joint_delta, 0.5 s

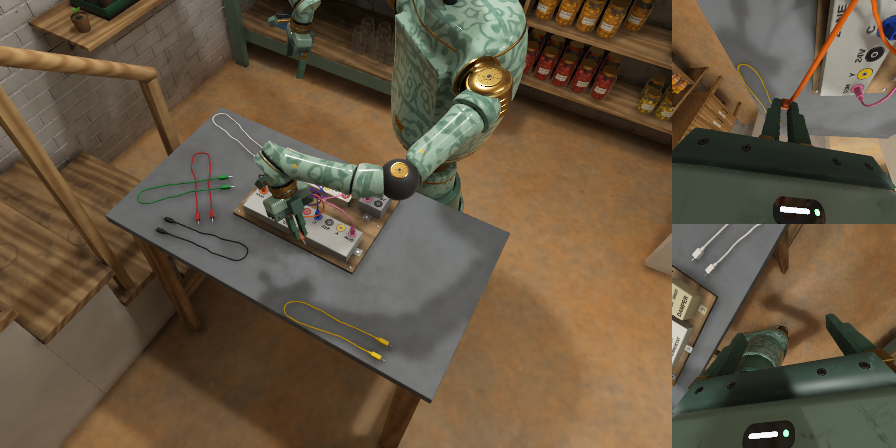R joints 93 76 -92 133 -134 97 -151, 387 -312 198, 21 -1 -98, -1 -100 1, 110. L joints 81 29 -77 68 117 -143 20, 556 301 162, -12 41 -91, -94 -33 -2, 11. Torso joints 364. Base. Camera 706 1003 1195, -19 -55 -81, -94 33 0

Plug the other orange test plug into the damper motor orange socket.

R498500499499499498501500 L477501539701494715775489 B500500500
